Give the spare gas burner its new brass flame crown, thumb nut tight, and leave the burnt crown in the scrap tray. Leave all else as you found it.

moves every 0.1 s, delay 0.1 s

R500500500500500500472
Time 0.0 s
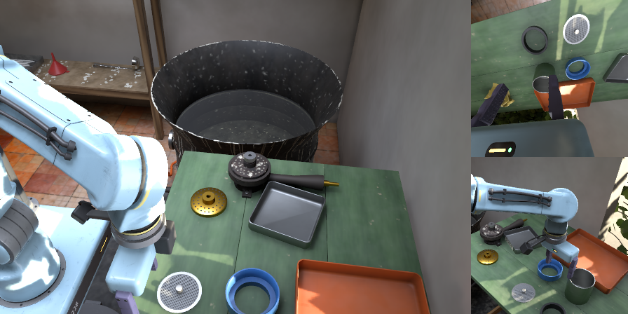C541 R467625332501600500513499599072e397563372

R502501506500504500500
R505502514500510500500
R510503526500518500500
R515504536500526500500
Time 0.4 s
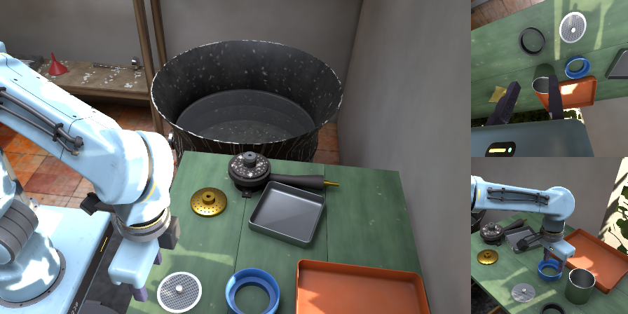C541 R469626337501600500523499597044e397563372

R518505544500531500500
R519506546500532500500
R519506546500533500500
R520506546500534500500
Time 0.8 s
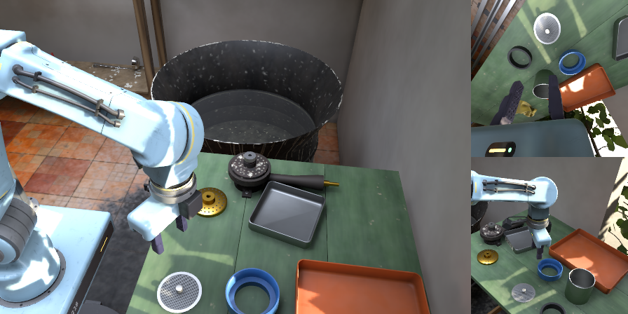C541 R477628356501600500564500577044e398563376

R521506547500535500500
R522506548500536500500
R522506548500536500500
R522506548500537499500
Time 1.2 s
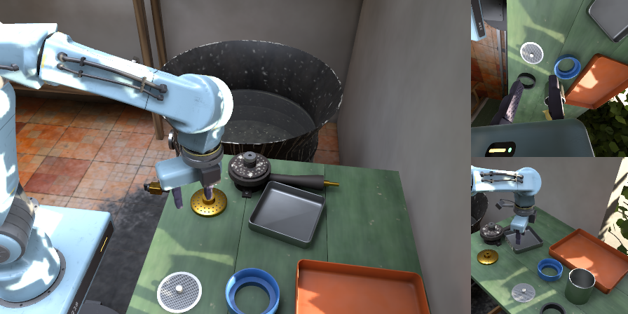C541 R487631379500600500596500527044e407566383

R522506548500538499500
R522507548500538500500
R522507548500538500500
R521507548500539499500
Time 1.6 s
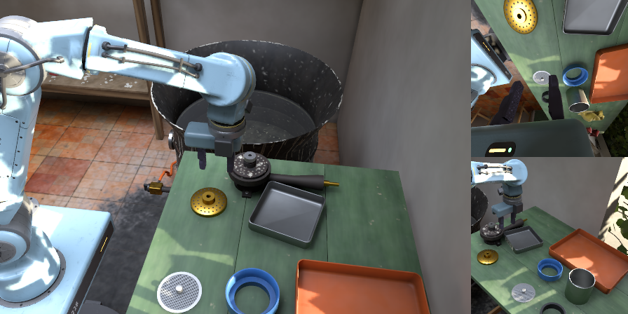C541 R495633397499600499597500477044e414569389

R520507548500539499500
R520507549500540499500
R519511547500541499500
R515518541501543499500
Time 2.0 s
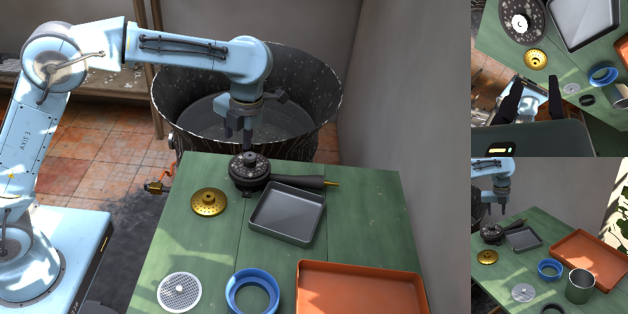C541 R504636419499600499567500426044e424576402

R511524531500541499500
R505527518500534499500
R501524508500524499500
R500516501500514499500
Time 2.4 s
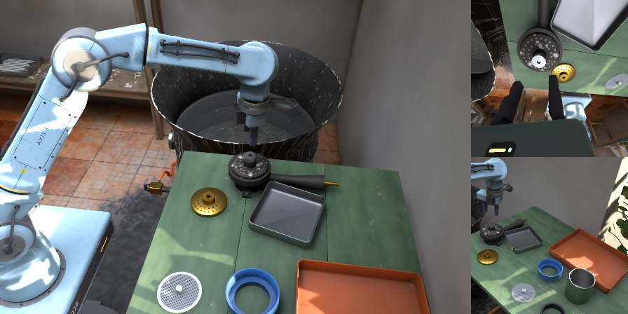C541 R508647431499600500518500402044e430583413

R500509500500507499500
R499505499500504500500
R500503499
hold
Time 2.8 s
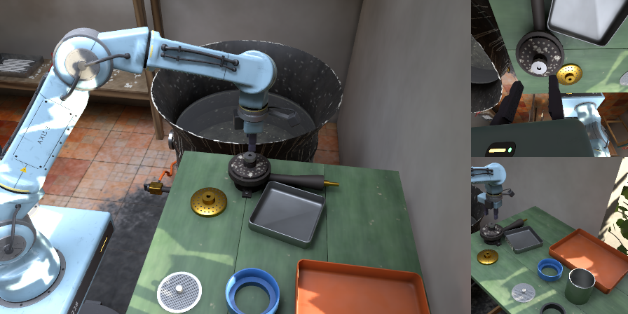C541 R508650431500600499507499400044e430584415

hold
hold
R499507501501498500500
R499514502501497500500
R500520502500496500500
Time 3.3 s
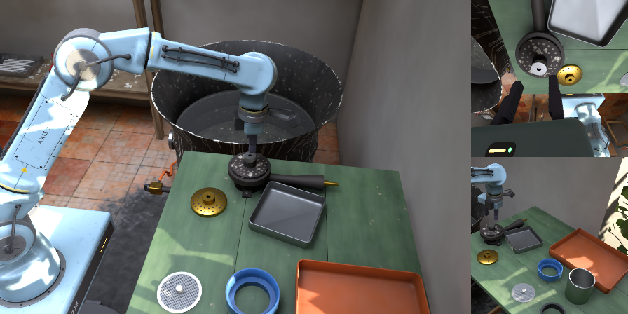C541 R508652431500600500509500400044e430584415

R500523501500495500500
R500520501
R500514501
R499509503
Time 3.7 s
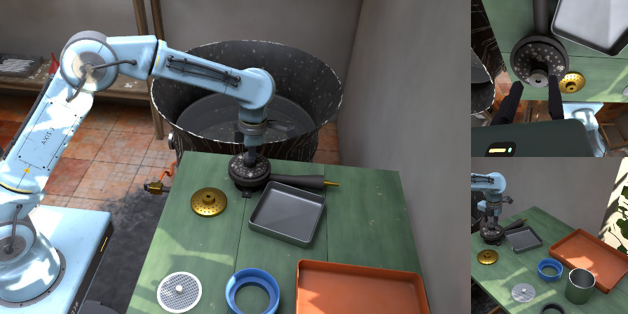C541 R508661432500600500514500401044e432586417

R499506503
hold
hold
R500500501500500500460
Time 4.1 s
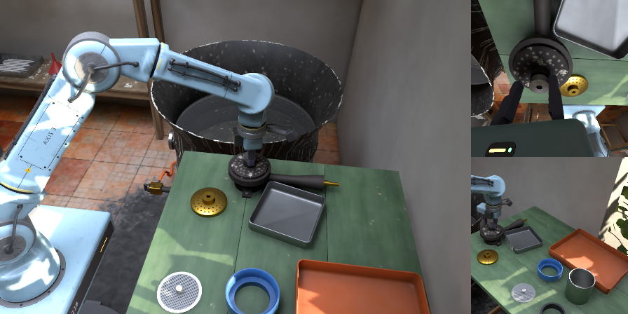C541 R508663433500600500514500401044e432587418

R500500501500500500460
R500500500500500500460
R500500500500500500466
hold
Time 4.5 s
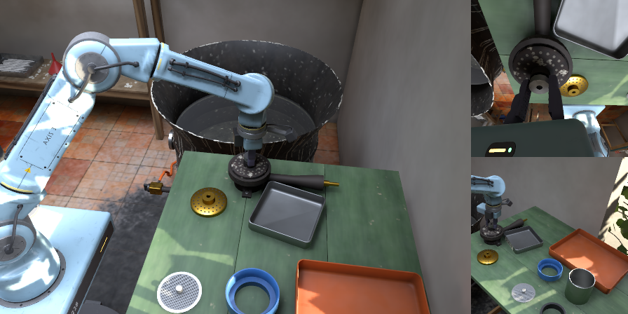C541 R508664433500600500514500401028e432587418

hold
hold
hold
R501500501500490500500
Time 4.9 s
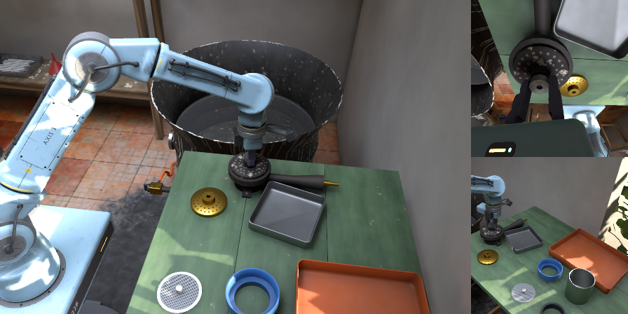C541 R508664433500600500514500401028e432587418

R503500501500478500500
R504500503500463500500
R505500504500450500500
R505500506500444500500
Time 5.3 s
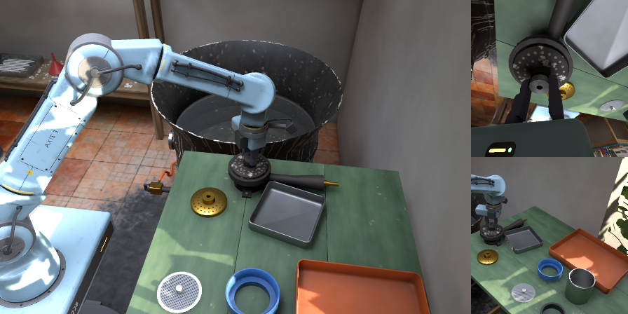C541 R509663433500600500553500415028e434587415

R504500507500442501500
R502500508500443501500
R501501508500443501500
R499501509500443501500
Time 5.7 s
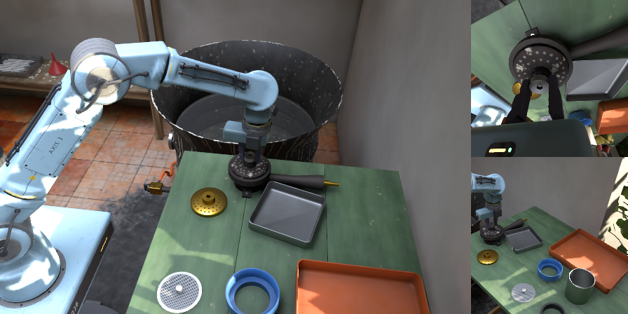C541 R511663436501600500600499496028e438587409

R498501509500443501500
R496501508500442501500
R495501507500443501500
R493501506500443502500
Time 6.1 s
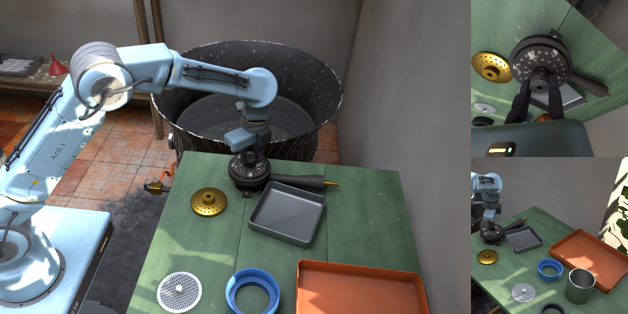C541 R510663438501600500575499566028e439587406

R492501505500442502500
R492501504499443501500
R492501502499444501500
R492500500499444501500
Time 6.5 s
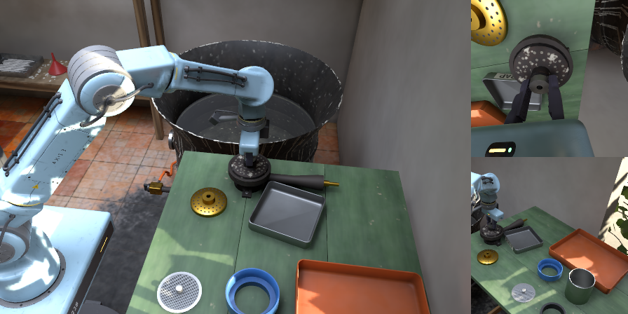C541 R507663439500600500499500600028e440587400

R492500499500445501500
R493500498500446501500
R494500497500446501500
R495500496500445501500e505501483
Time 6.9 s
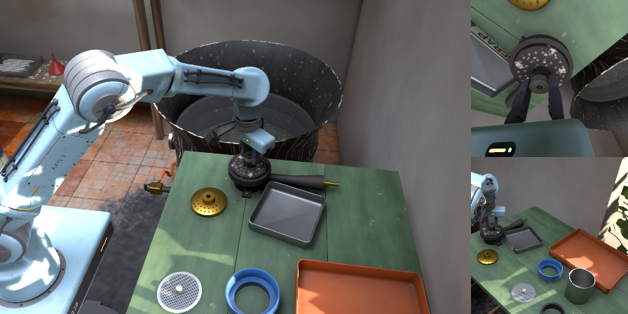C541 R505663438500600500426500567028e441586395

R496500495500445501500e506502482
R498500495500447501500
R499500495500448501500
R501500495500448501500
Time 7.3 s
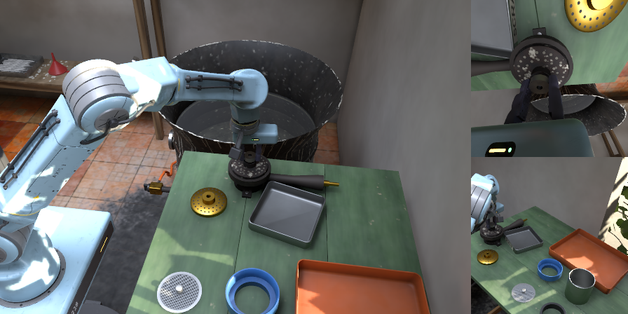C541 R504663436500600500400500492028e443587388

R502500496500448501500
R503500497500448501500
R504500498500449501500
R505500499500450501500
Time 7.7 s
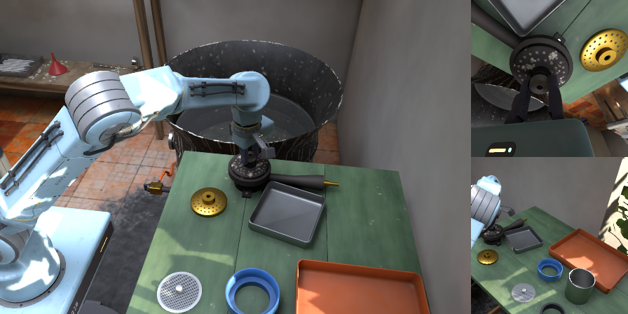C541 R505663433501600500435500424028e446588382

R505500500500450501500
R505500501500451501500e514515488
R505500502500459501500e515516488
R504500503500470501500e510511494
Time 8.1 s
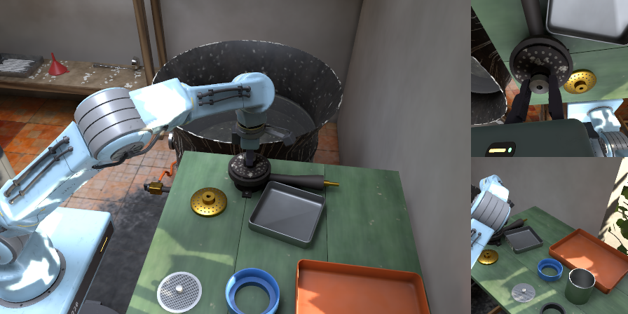C541 R507663432500600500503500400028e450593377

R502500503500482500500e505505499
hold
hold
R500500502500501500510
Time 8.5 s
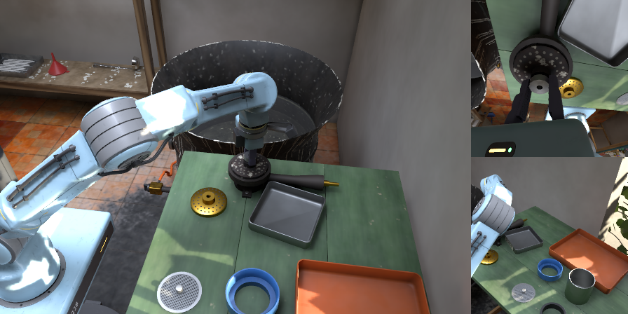C541 R508663432500600500525500403028e452595375

hold
hold
hold
hold
R497500500500515500500
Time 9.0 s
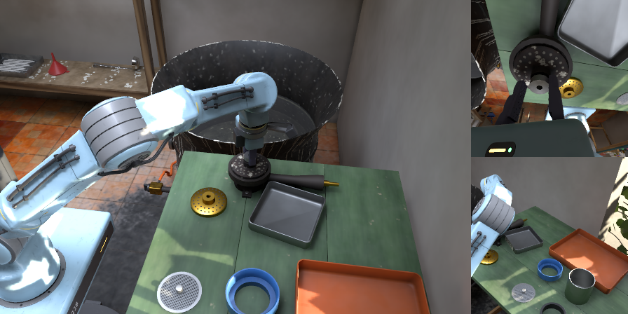C541 R508663432500600500525500403038e452595375

R494499497500536500500
R492498498500548500500
R492499499500551500500
R493500502500550500500
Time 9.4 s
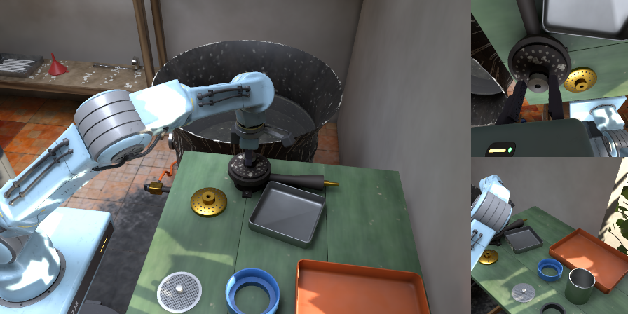C541 R506663432500600500472500404038e448591377

R493500504500549500500e493493507
R494500506500549499500
R496501507500551499500
R497500507500551500500
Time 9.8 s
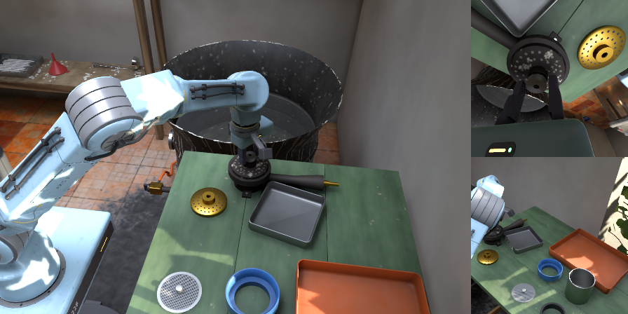C541 R503663434500600500414500449038e445588381

R499500507500551500500
R500500508500551500500
R501500509500551499500
R503500508500553499500
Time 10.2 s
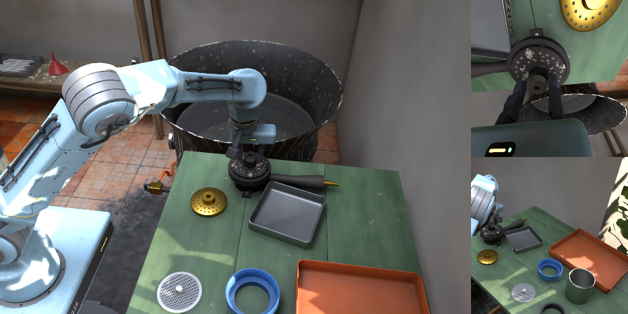C541 R502663436500600500401500514038e443587386

R504500507500553500500e499501513
R506500506500554500500e501503513
R507500504500554500500
R508500503500555500500
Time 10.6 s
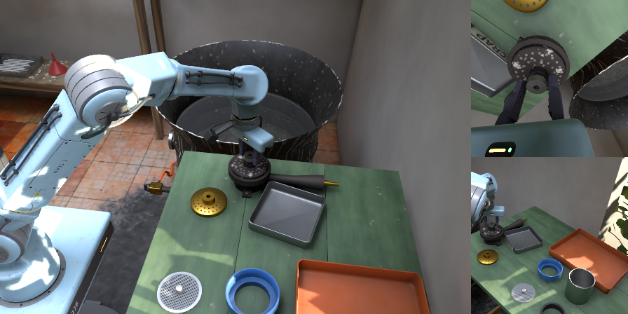C541 R505663440500600500450500587038e442587394

R509500502500556500500
R509501500500556500500
R508500498500557500500
R508500496500556500500
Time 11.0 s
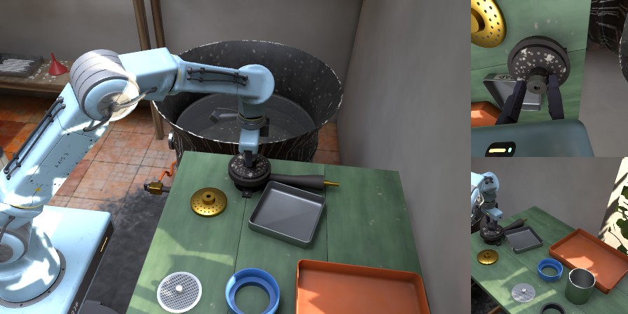C541 R508663440500600500533500595038e442588400

R507500495500556500500
R505500493500556500500
R503500492499555500500
R502500492499556499500e496499506
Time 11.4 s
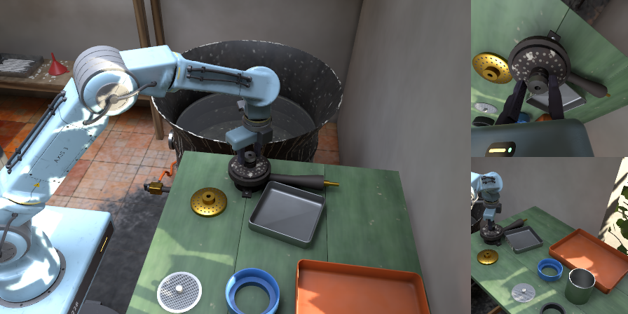C541 R511663438500600500588500548038e441588404

R501500492500556499500e495497505
R499499490500556499500
R497500492500556500500
R495501493500556500500
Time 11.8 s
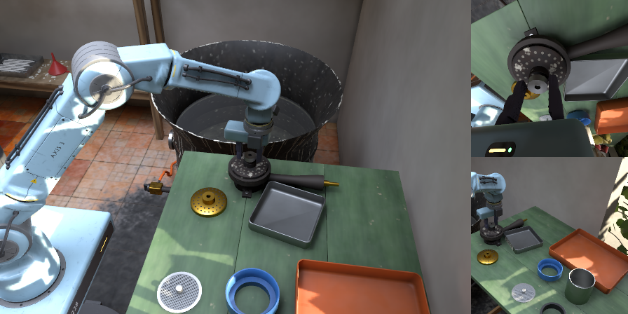C541 R511663434500600500594500465038e439587407

R493500494500556499500
R492499496500557499500
R493500497500550499500
R494500498500539500500e490501516
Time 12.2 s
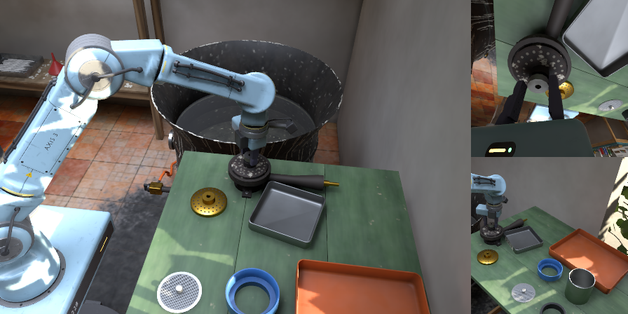C541 R508663432500600500535500406038e434586412

R495500500500527500500e491503519
R498500503500515500500e494504516
R500501503500507500462
hold
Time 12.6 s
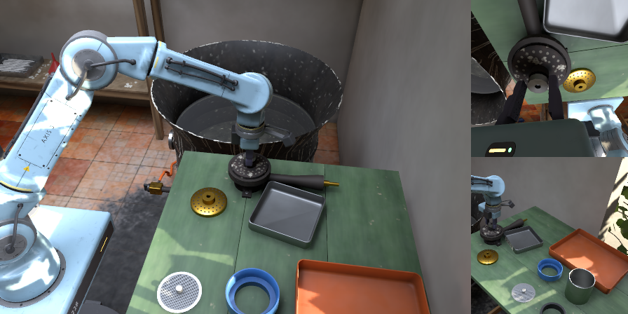C541 R507663432500600500492500400038e431587419

hold
hold
hold
hold
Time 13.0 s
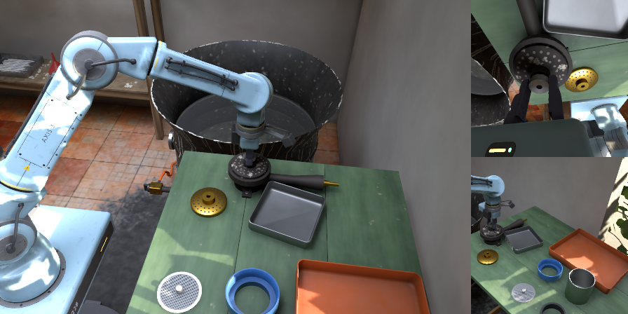C541 R507663433500600500490500400029e430587420

hold
hold
R502500500500483500500e500502503
R504500501500464500500
R505500502500452500500
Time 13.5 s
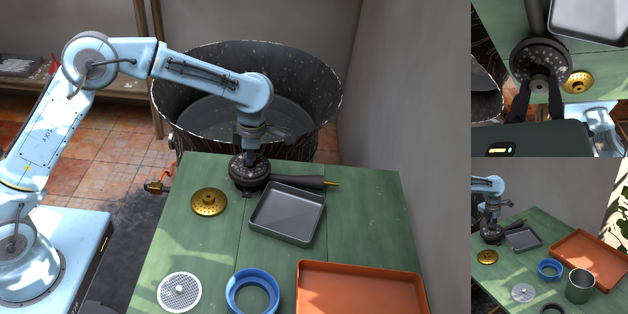C541 R507663433500600500508500400029e431587421

R506500503500446500500
R505500505500443501500
R504500506500442501500
R503500507500441501500
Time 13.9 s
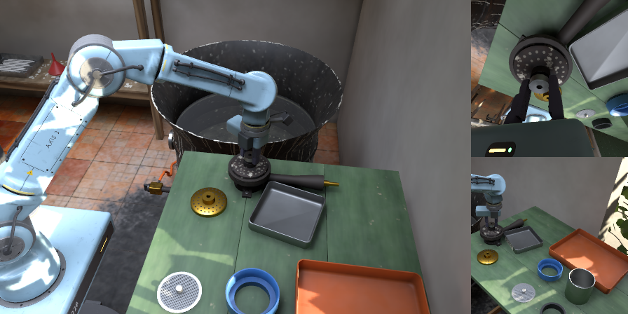C541 R510663434500600500578500438029e434587415

R501500508500442501500
R499500508500442501500
R498500508500442501500
R496500507500442501500
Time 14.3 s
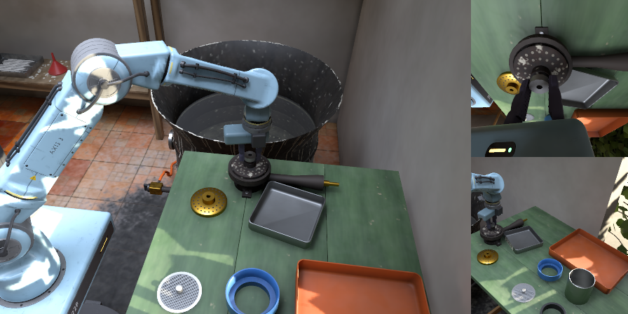C541 R511663437501600500595499531029e438588409

R495500507500442502500
R493500505500442502500
R492500504500443501500
R492500502500443501500
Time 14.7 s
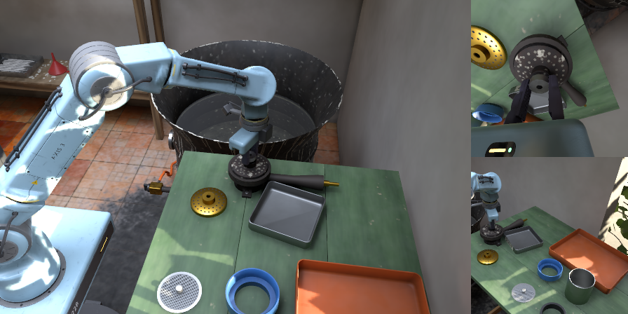C541 R509663439501600500547499588029e439587405

R492500501499444501500
R492500499499445501500
R492500498499445501500
R493500496499444501500
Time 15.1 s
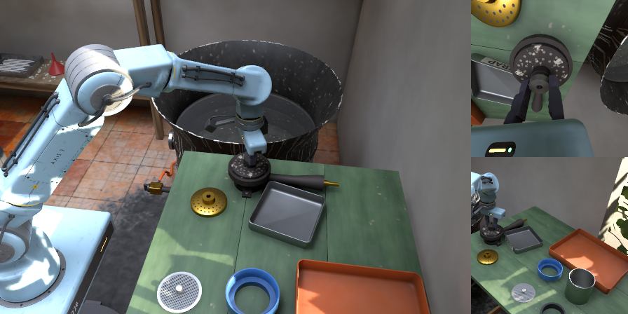C541 R506663439500600500465500594029e440586400

R493500495500445501500
R495500494500446501500
R496500494500447501500
R497500493500448501500
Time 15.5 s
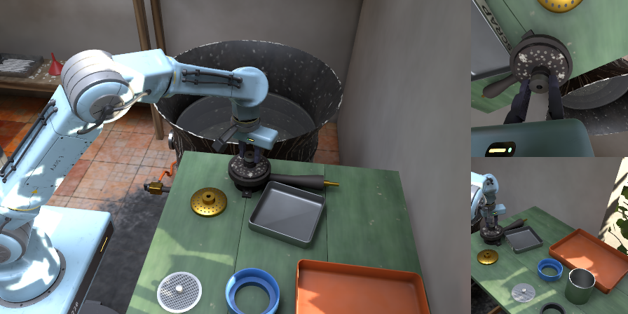C541 R504663437500600500404500528029e441585392

R499500493500448501500
R500500493500447501500
R501500494500449501500
R502500494500450501500e509506484
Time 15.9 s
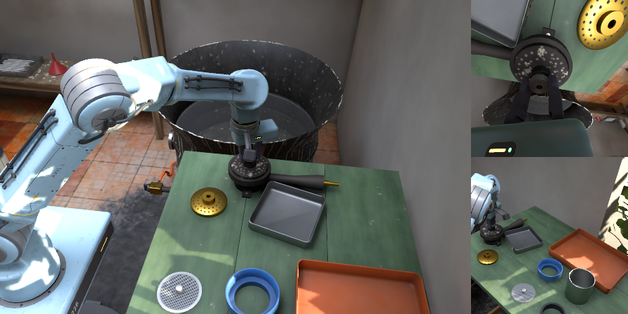C541 R504663434500600500408500460029e442586387

R503500495500450501500
R504500496500449501500
R504500497500450501500
R505500499500450501500e513513486
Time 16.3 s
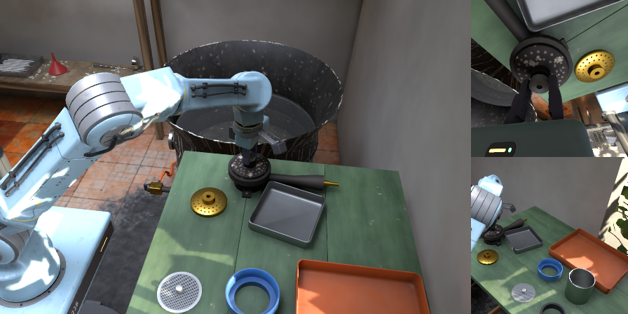C541 R506663432500600500461500408029e446589381

R504500500499454501500e518519481
R503500500500465500500e514516486
R502500501500478500500
hold
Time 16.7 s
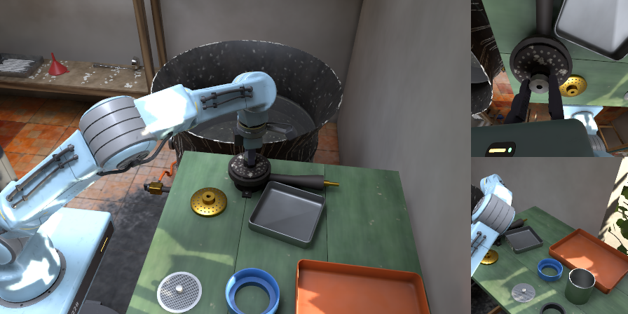C541 R508663432501600500520500402029e452595375

R499500500500498501500
hold
hold
R499500500500500500510
